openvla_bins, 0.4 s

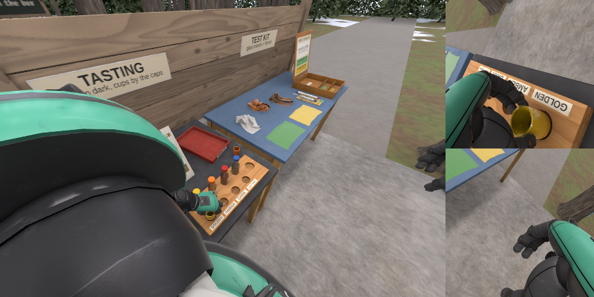R 462 60 331, 0 71 71, 60 -57 57, 50, tips 15 14 124, 24 79 125, 6 79 126, -10 40 66, -21 39 59. L -52 266 624, -3 59 81, -97 17 -16, 32, tips 15 -21 124, 24 -69 126, 6 -68 125, -10 -43 56, -22 -42 51. Base. Head 45 45. Camera 698, 0 -71 -71

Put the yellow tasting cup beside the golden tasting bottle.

128 128 128 128 128 128 134 128 128 128 128 128 128 128 128 128 128 128 128 128 128 128 128 133 133 128 128 128 47 128 128 128 128 128 128 128 128 128 128 128 128 128 128 128 128 128 128 128 128
